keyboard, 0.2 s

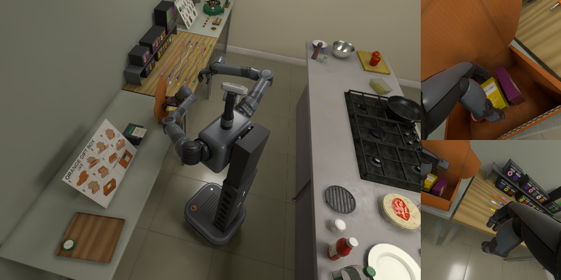R 31 1125 1469, 0 100 0, -88 0 47, 36, tips 17 21 123, 26 73 124, 6 73 125, -15 74 121. L -199 1246 1284, 1 100 0, 99 -1 -11, 78, tips 17 -2 124, 28 -97 125, 6 -97 124, -17 -95 121. Base. Camera 2161, 6 78 62, 100 -7 0

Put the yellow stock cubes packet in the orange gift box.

L> f20 w1 x15
